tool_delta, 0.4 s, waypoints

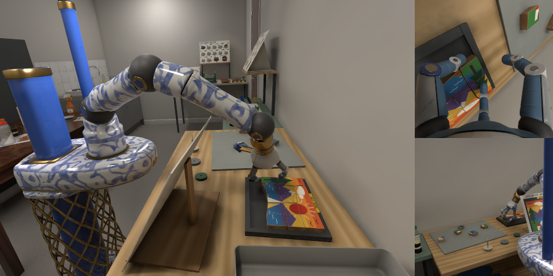R 186 393 675, 23 84 50, 82 -44 36, 75, tips 0 -45 147, 39 23 147, -40 23 147. Base. Camera 448, -2 35 94, 100 6 0

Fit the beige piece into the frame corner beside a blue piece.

R537524491500501500489t500505500i496497500m506497500 B500500500
